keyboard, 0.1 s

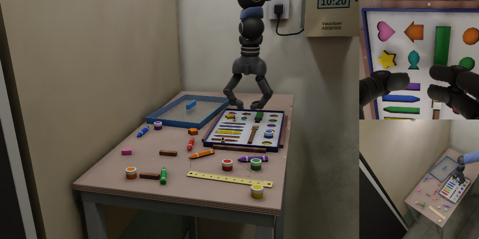R 208 382 1208, -4 100 1, 94 4 -35, 24, tips 0 -24 159, 15 23 160, -15 23 160. Base. Camera 437, -2 32 95, 100 5 0

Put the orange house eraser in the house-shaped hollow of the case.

> a24 s11 e1
